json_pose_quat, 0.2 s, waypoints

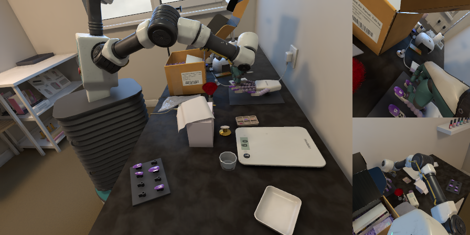R 576 -432 803, 3 -1 -100, 47 88 0, 2, tips 18 33 107, 19 56 108, 7 44 65, -10 43 58, -22 42 52. Base. Camera -5 -1057 1195, 31 78 -55, 87 -46 -16
{"arm": {"position": [0.576, -0.432, 0.803], "rotation": [0.014, 0.245, 0.969, -0.004], "gripper": 0.002, "thumb": [0.018, 0.033, 0.107], "index": [0.019, 0.056, 0.108], "middle": [0.007, 0.044, 0.065], "ring": [-0.010, 0.043, 0.058], "little": [-0.022, 0.042, 0.052]}, "base": [0.000, 0.000, 0.000]}

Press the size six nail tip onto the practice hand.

{"arm": {"position": [0.575, -0.432, 0.799], "rotation": [0.013, 0.245, 0.970, -0.004], "gripper": 0.000, "thumb": [0.018, 0.038, 0.105], "index": [0.020, 0.052, 0.105], "ring": [-0.010, 0.042, 0.058]}, "base": [0.000, 0.000, 0.001]}
